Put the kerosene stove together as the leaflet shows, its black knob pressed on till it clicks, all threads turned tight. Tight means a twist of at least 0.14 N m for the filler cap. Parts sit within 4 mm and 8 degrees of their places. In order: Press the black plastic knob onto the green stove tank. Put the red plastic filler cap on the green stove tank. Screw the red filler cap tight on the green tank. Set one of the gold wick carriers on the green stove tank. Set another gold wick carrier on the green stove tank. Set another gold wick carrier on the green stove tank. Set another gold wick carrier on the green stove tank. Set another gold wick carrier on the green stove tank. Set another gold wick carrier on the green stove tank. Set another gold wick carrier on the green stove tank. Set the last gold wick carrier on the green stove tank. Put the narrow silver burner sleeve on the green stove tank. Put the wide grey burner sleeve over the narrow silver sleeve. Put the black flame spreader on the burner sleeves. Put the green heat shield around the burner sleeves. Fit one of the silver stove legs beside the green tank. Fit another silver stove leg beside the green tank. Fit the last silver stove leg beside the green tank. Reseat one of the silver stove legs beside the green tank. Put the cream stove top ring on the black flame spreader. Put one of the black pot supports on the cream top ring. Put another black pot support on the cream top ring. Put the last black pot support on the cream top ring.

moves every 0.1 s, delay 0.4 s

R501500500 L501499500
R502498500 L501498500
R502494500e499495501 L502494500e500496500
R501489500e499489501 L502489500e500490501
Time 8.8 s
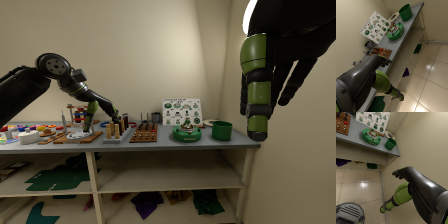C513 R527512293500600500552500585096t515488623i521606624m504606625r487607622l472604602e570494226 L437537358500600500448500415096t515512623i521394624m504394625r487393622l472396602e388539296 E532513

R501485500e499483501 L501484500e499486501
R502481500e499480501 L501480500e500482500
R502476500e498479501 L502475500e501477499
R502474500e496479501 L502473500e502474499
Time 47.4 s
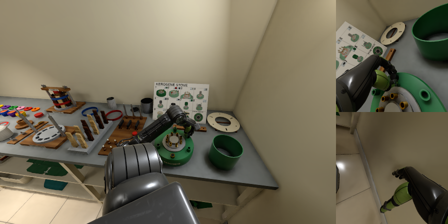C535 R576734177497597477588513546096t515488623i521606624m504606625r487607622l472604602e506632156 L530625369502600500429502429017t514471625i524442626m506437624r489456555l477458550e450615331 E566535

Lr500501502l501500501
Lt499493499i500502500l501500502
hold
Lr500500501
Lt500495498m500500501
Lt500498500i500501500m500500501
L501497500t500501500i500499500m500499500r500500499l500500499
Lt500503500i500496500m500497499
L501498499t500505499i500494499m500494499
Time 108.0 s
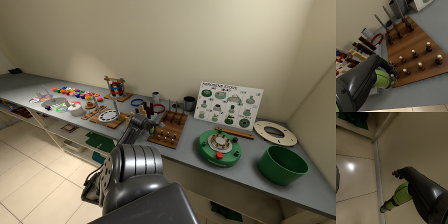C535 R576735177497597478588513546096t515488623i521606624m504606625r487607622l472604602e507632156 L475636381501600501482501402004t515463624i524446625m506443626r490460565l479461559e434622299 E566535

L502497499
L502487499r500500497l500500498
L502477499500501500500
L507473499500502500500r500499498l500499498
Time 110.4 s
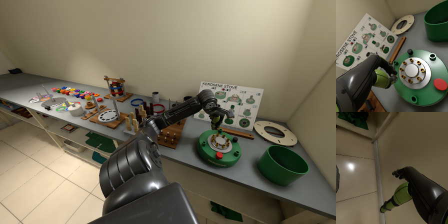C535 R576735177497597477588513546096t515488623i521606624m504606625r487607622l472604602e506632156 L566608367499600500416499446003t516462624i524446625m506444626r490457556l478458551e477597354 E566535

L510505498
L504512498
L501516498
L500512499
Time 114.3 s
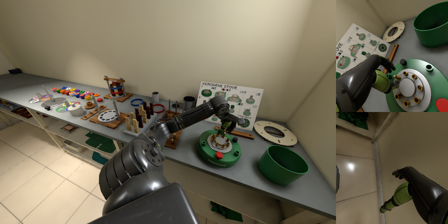C535 R576735177497597477588513546096t515488623i521606624m504606625r487607622l472604602e506632156 L579614366500600501410500456034t515478624i524429625m507428625r490459561l479461555e490600351 E566535

L453508532500496500500r500500502
L448508529500496500500r500500502
L445507524500495500500l501500501e448493492
L444507517500495500500r500501501e454506483
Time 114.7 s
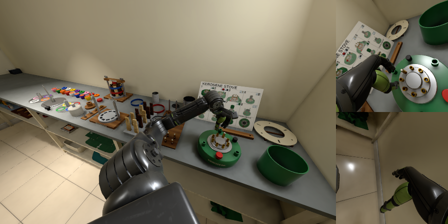C535 R576735177497597478588513546096t515488623i521606624m504606625r487607622l472604602e506632156 L571612372500600501411500454035t515478624i523429625m507429625r490459563l478461558e482597353 E566535

L442508512500495500500r500501501
L439509507500494501500
L436510502500494501500
L436511495500494501500
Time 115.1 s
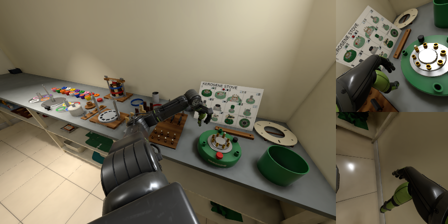C535 R576734177497597478588513546096t515488623i521606624m504606625r487607622l472604602e506632156 L550616384500600501414501449035t515478624i523429625m507429625r490459565l478461559e461593352 E566535

L437511488500495501500
L443509483500495501500
L452508481499496501500
L461507481499497501500
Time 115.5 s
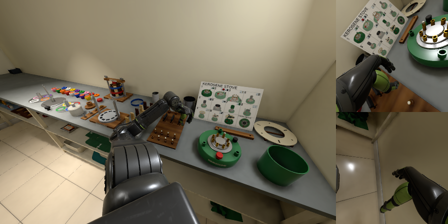C535 R576735177497597478588513546096t515488623i521606624m504606625r487607622l472604602e506632156 L524619389501600501419502442035t515478624i523429625m507429625r490460566l479461560e445603340 E566535

L469506483499497501500
L476506487
L481506490499498501500
L488507493
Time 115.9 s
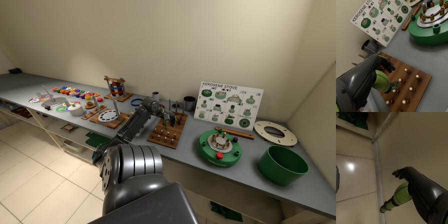C535 R576735177498597478588513546096t515488623i521606624m504606625r487607622l472604602e507632156 L501622384501600502423502437035t515478624i523429625m507429625r490460566l479461560e434611321 E566535

L495509496
L499508498500500500500
L501505499
hold
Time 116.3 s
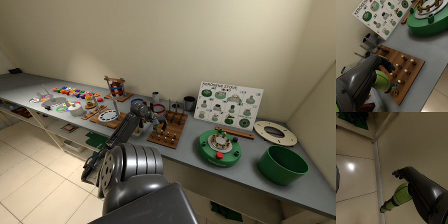C535 R576735177498597478588513546096t515488623i521606624m504606625r487607622l472604602e507632156 L487625378500600501425501433035t515478624i523429625m507429625r490460566l479461560e430614310 E566535

hold
hold
hold
L502499500
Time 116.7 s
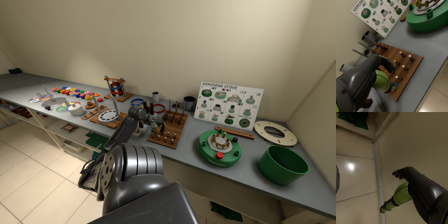C535 R576735177497597478588513546096t515488623i521606624m504606625r487607622l472604602e507632156 L485629377500600501426501433035t515478624i523429625m507429625r490460566l479461560e429615307 E566535

L503499500
hold
hold
hold
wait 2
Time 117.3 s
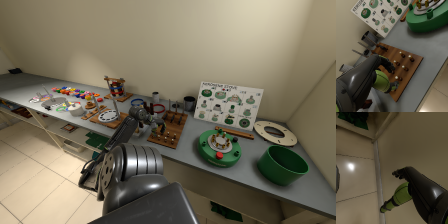C535 R576735177497597478588513546096t515488623i521606624m504606625r487607622l472604602e507632156 L486629377500600501426501433035t515478624i523429625m507429625r490460566l479461560e429615307 E566535

hold
L500507500t500495500i500503500m500504500
L498514500
L498516499i500503500
L500515499i500500501
L502509499t500494499i500502500m500503499r500500498l500500499
Lt500498500i501500500m500501500r499500500l499500500
L501499500t500501500i500502500r500500501l500500501
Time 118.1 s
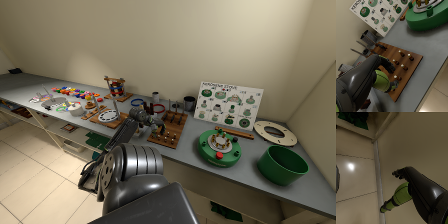C535 R576735177497597478588513546096t515488623i521606624m504606625r487607622l472604602e507632156 L485632377500600501426501433028t515475624i523431625m507432625r490460566l479461560e430616305 E566535

Li500501500r500500501l500500501
hold
hold
Lt500496500i500505500m500504500
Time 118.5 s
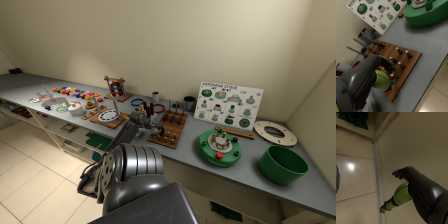C535 R576735177497597478588513546096t515488623i521606624m504606625r487607622l472604602e507632156 L485636377500600501426501433022t515470624i524432625m507434625r490460565l478461559e430618303 E566535

hold
Lt500496500i500505500m500505500
Lt500496500i500505500m500505500
Lt500496500i500505500m500505500
Lt500496500i500505500m500505500
Lt500496500i500505500m500505500
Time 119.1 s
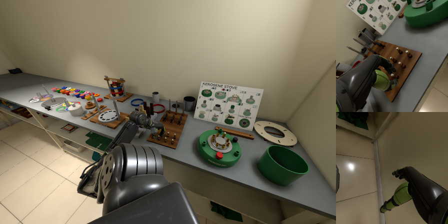C535 R576735177497597478588513546096t515488623i521606624m504606625r487607622l472604602e507632156 L485636377500600501426501433019t515470624i524437625m507437625r490460566l478461560e430617303 E566535

Lt500496500i500505500m500505500
Lt499500500i500503500m500501500
L501500499499500500500t500495499i499502499m499502499r500500499l501500499
Lt501490496i499503498m499504497r500500497l501500497
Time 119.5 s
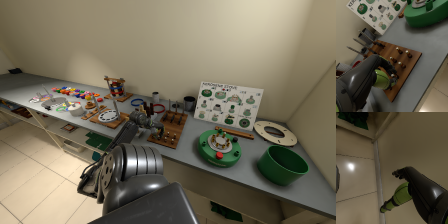C535 R576735177497597478588513546096t515488623i521606624m504606625r487607622l472604602e507632156 L485636377500600501426501433008t515466624i524443625m507443625r490460566l478461560e430617303 E566535

Lt501487496i499504498m499505497
L501499500t501489496r500500497l501500497
Li499506498m500507497r500500497l501500497
Lr500500497
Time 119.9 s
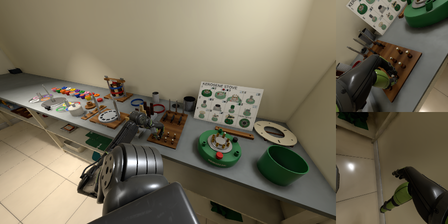C535 R576735177497597478588513546096t515488623i521606624m504606625r487607622l472604602e507632156 L485636377501600501426501433006t515466625i524446626m506444626r490460566l479461560e430617303 E566535

Lt500494499i499504499m500505498r500500497l500500498
Lr500500497l500500498
L501493499l500499498
L502481499t500493498r500499498
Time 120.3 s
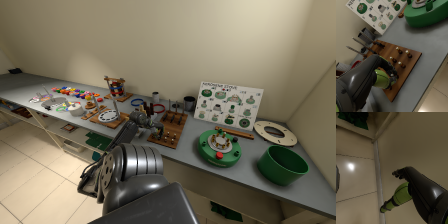C535 R576735177497597478588513546096t515488623i521606624m504606625r487607622l472604602e507632156 L485636377501600500426501433003t516462624i524446625m506444625r490460562l479461556e430617303 E566535

L506474499502500499500
L513473498505500495500l500499499
L524473497507501492500
L535473495509502490500r499499499l500499499
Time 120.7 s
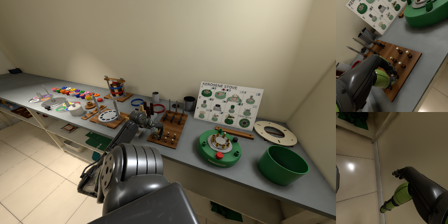C535 R576735177497597478588513546096t515488623i521606624m504606625r487607622l472604602e507632156 L485635377501600500426501433003t516463625i524446626m506444625r490460559l479461553e430617304 E566535

L547475495509502490500
L557479495506503493500
L564483495504503496500r500498499
L568487495502503497500
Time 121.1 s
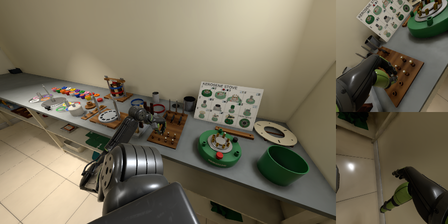C535 R576735177498597478588513546096t515488623i521606624m504606625r487607622l472604602e507632156 L490624376507600507426510434003t516463624i524446626m506444625r490459558l479459552e431617307 E566535

L569490494501504498500t500492497i499504498m500506498
L568491494500504500500t500491497i499505498e538490544
L568491494499505502500t500490496m500507497e543485545
L565490495498505503500e546480543
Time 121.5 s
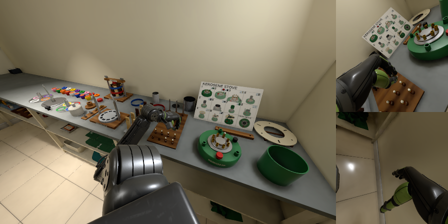C535 R576735177497597478588513546096t515488623i521606624m504606625r487607622l472604602e507632156 L510615375518597515425524438003t516463624i524446626m506444625r490459557l478459552e439619316 E566535

L559490495497505504500i498505498e548478537
L551491496495506507500e549478530
L540492497494506508500
L531494497493506509500
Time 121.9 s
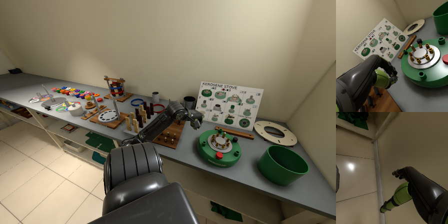C535 R576735177497597477588513546096t515488623i521606624m504606625r487607622l472604602e506632156 L543611371520597515421524444003t516463624i524446625m506445626r490457556l478459551e455614335 E566535

L523498497494505508500
L516502498496503506500
L509508498498502503500t499493498i499503499m500505497
L504513499499501501500
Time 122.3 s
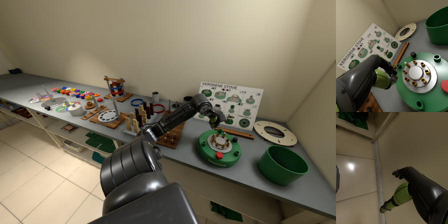C535 R576735177497597477588513546096t515488623i521606624m504606625r487607622l472604602e506632156 L565608370510599507415513449003t516463624i523446625m506445626r490457556l478459551e476605349 E566535

L501513499
L499507499m500505498
L499502499
hold
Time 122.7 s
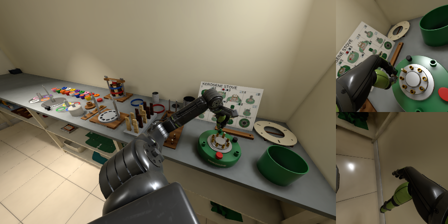C535 R576735177497597477588513546096t515488623i521606624m504606625r487607622l472604602e506632156 L572609369501600500412501453003t515463624i523446625m506445626r490457556l478459551e486602351 E566535

hold
hold
hold
L499499499
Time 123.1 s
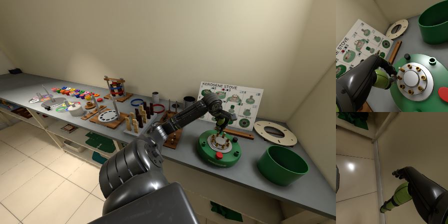C535 R576735177497597478588513546096t515488623i521606624m504606625r487607622l472604602e506632156 L572613369500600500412500453004t515464624i523446625m507444626r490457556l478459551e486603350 E566535

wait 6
L501504499502500501500
L502509499503500502500
L502513498
L501514499501500500500
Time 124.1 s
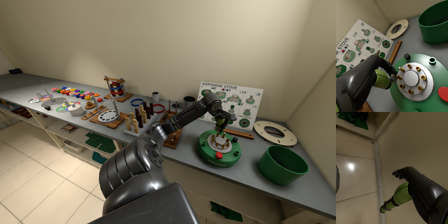C535 R576735177497597477588513546096t515488623i521606624m504606625r487607622l472604602e506632156 L572613369501600500412500453004t515464624i523446625m507444626r490457556l478459551e485603350 E566535

L500510499
L499504500
hold
hold
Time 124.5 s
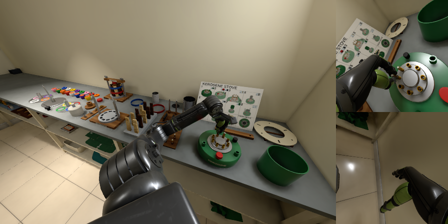C535 R576735177497597477588513546096t515488623i521606624m504606625r487607622l472604602e506632156 L572617369499600503412500453004t515464624i523446625m507444626r490457556l478459551e485604349 E566535

hold
hold
L500499499t500495499i500502500m499505498
L500498499t500498500i500501500m500502500
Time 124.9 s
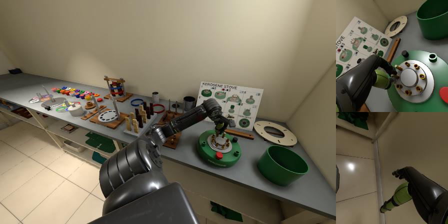C535 R576735177497597478588513546096t515488623i521606624m504606625r487607622l472604602e506632156 L572620369499600503412501453004t515464624i523446625m507444626r490457556l478459551e484606348 E566535

Lt500501500i500499500m500499500
L500498499t500503500i500497500m500497500
L500497499t500505499i500495499m500495499
L500495499t500515499i500482499m500483499r500502503l500501502
L500487499t500511500i500485500m500486500r500503504l500502505
L499478499m500492500r500502506l500501504
L494479499
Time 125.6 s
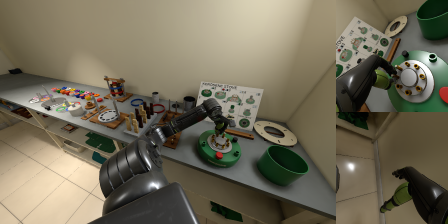C535 R576735177497597477588513546096t515488623i521606624m504606625r487607622l472604602e506632156 L572620369499600503412501453007t515466624i524445626m506443626r490457556l478459551e484605348 E566535

L486486500l501500502
L474494501r500500502
L462500501500499500500r500500502
L449503501499499500500r500500502l500500502
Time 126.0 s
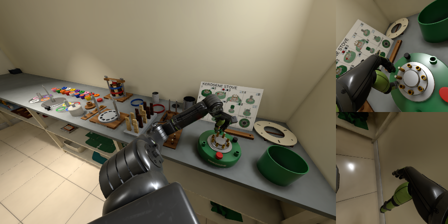C535 R576735177497597477588513546096t515488623i521606624m504606625r487607622l472604602e506632156 L572613369499600503412501453034t515478624i524429625m506428625r490460561l478460556e485604350 E566535

L440503502499499500500r500500502e445506486
L435502502e448513477
L433502501499499500500l501500501e455520468
L432505501499499500500
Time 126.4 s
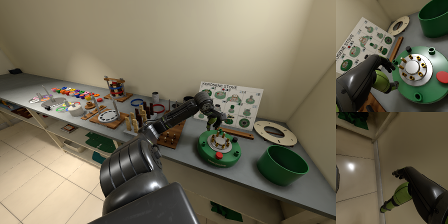C535 R576735177497597478588513546096t515488623i521606624m504606625r487607622l472604602e506632156 L558612369499600503412501452035t515478624i524429625m506429625r490460564l479461557e475602350 E566535

L434509502499498501500
L441514502
L450518501
L460519501
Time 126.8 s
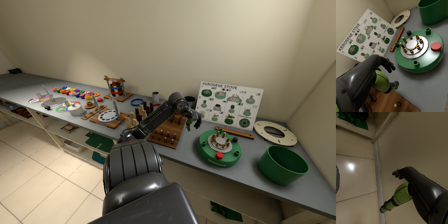C535 R576734177497597478588513546096t515488623i521606624m504606625r487607622l472604602e506632156 L531613371501600502413502451035t515478624i524429625m506429625r490460566l479461559e453607341 E566535

L468518501499499500500
L475516500
L482514500
L490513500
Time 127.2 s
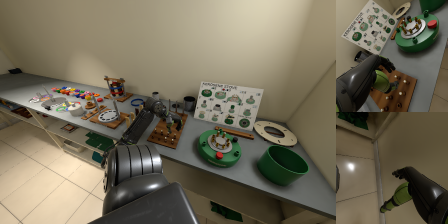C535 R576735177498597478588513546096t515488623i521606624m504606625r487607622l472604602e506632156 L506619372501600502413501450035t515478624i524429625m506429625r490460566l479461559e441616324 E566535

L497511500
L500507500
L501504500
hold
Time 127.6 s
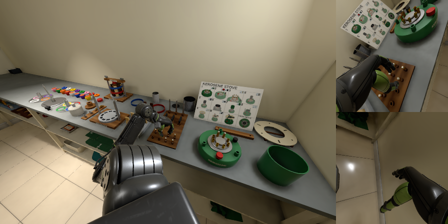C535 R576735177498597478588513546096t515488623i521606624m504606625r487607622l472604602e507632156 L496626373501600501414501449035t515478624i524429625m506429625r490460566l479461559e437619313 E566535

hold
hold
hold
hold
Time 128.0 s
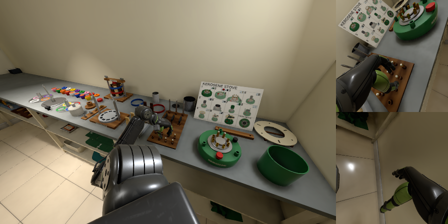C535 R576735177497597478588513546096t515488623i521606624m504606625r487607622l472604602e506632156 L495629373501600501414501449035t515478624i524429625m506429625r490460566l479461559e437620311 E566535

L503499500
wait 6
L501506499t500496500i500505500m500505500
L501513500
L501516500t500499500i500501500m500501500
L501515500t500495499i500502499m500502499r500500499l500500499
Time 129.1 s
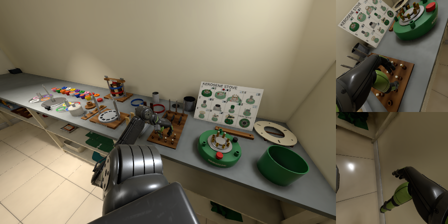C535 R576735177497597478588513546096t515488623i521606624m504606625r487607622l472604602e506632156 L495629373501600501414501449035t515478624i524429625m506429625r490460566l479461559e437620311 E566535

L501509499t500498500i500501500m500501500r500500501l500501500
Lt500497500i500502500m500503500r500500499
Lt500495499i499504500m500504499r500500498l500500498
Lt500501500i500499500m500499500r500500501l500499500
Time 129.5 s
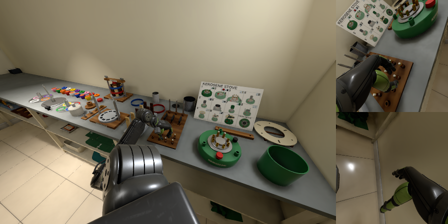C535 R576735177497597478588513546096t515488623i521606624m504606625r487607622l472604602e506632156 L495634373501600501414501449027t515475624i524433625m506433625r490460566l479461559e437621308 E566535

L501499500t500498500i500504500m500504500r500500501l500500501
Lt500499501
hold
Lt500497500i500504500m500504500
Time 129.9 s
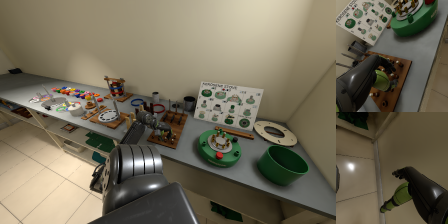C535 R576735177497597478588513546096t515488623i521606624m504606625r487607622l472604602e506632156 L495636373501600501414501449019t515470623i523436625m506436625r490460565l479461558e437622307 E566535

Lt500496500i500504500m500504500
Lt500496500i500504500m500504500
Lt500496500i500504500m500505500
Lt500496500i500504500m500504500
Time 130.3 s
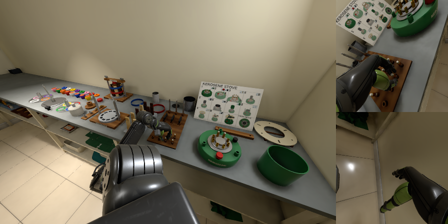C535 R576735177497597478588513546096t515488623i521606624m504606625r487607622l472604602e506632156 L495636373501600501414501449016t515469624i524438625m506439625r490460566l478461560e437622307 E566535

Lt500501500i500505500m500499500
Lt500497499i500501499m500501499
Lt500493498i499502499m500503499r500500498l500499499
Lt501490497m500504498r500500497l501500497
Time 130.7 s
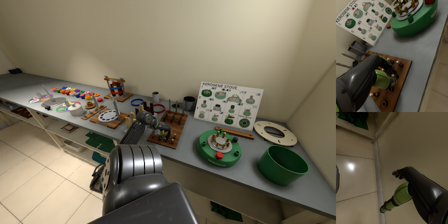C535 R576735177497597478588513546096t515488623i521606624m504606625r487607622l472604602e506632156 L495636373501600501414501449007t515465624i524443625m506444625r490460566l478461560e437622307 E566535

Lt501492498i499503499r500500497l501499497
Li499504498m499505498r500500497
Li499505498r500500497l501500498
Lr500500497l500500498
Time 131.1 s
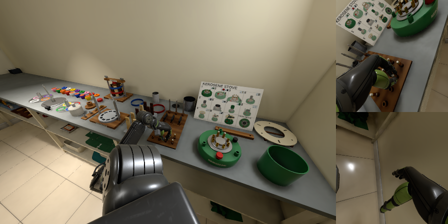C535 R576735177497597478588513546096t515488623i521606624m504606625r487607622l472604602e506632156 L495636373501600501414501449005t515464624i524444625m507444625r490460565l478461559e437622307 E566535

Li499504499r500500497l500500498
L501497500
L502488499t500493498r500499498l500499498
L503477499
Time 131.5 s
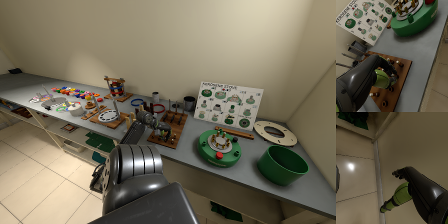C535 R576735177497597478588513546096t515488623i521606624m504606625r487607622l472604602e506632156 L495636373501600501414501449004t516463624i524444625m506445625r490460561l479460556e437622307 E566535

L509471499
L519470498r499499499l500499498
L530466495500502500500
L540461494
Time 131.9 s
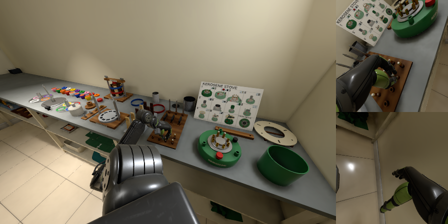C535 R576735177497597478588513546096t515488623i521606624m504606625r487607622l472604602e506632156 L495633373501600501414501449004t515463624i523444625m506445625r490459559l479460553e437621308 E566535

L549460493500502500500r500499499
L555463492500503500500
L560470490500504500500
L563478489500504500500t500492497i499505498r500499499
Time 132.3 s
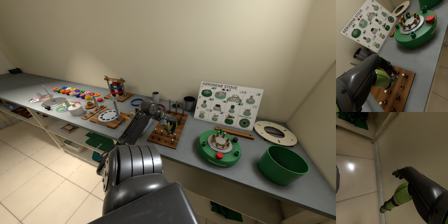C535 R576735177498597478588513546096t515488623i521606624m504606625r487607622l472604602e507632156 L505619371501600501413501451004t515463624i523444625m506445625r490458557l478459551e439617319 E566535

L559488490500503499500t500490497m500505498
L551495492500502499500i499506498
L548498492500503499500
L545500492
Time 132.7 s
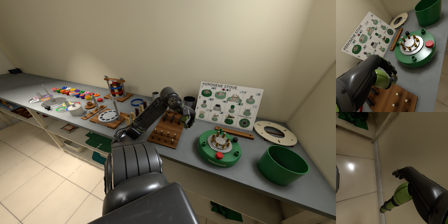C535 R576735177497597477588513546096t515488623i521606624m504606625r487607622l472604602e506632156 L529605367500600501411500455004t515463624i523444625m506445625r490458557l478458551e448605340 E566535

L542501493500502498500i499505498e537501509
L542501492500503498500e547521501
L545503490499503499500t500492497i499504498e552521497
L545502491500503500500t500494498i499503499m500504498e550514496
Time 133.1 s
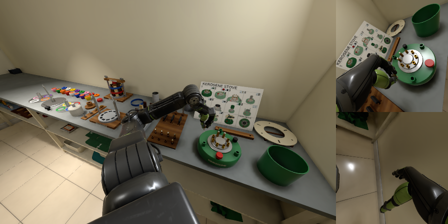C535 R576735177497597477588513546096t515488623i521606624m504606625r487607622l472604602e506632156 L550603364499600501409500458003t515463624i524445625m506445625r490457556l478458551e458588354 E566535

L541503492t500493498i499504499
L533504493501502499500t500492498m500505498
L522506495t501491497i499505498m500505497
L514509496500501499500t500494498i499504499m500504498
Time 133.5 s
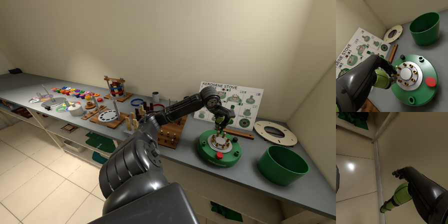C535 R576735177497597477588513546096t515488623i521606624m504606625r487607622l472604602e506632156 L568604360500600500408500461003t515463624i524445625m506445625r490457556l478458551e477592356 E566535

L506513498
L502515499
L500511499
L500504499
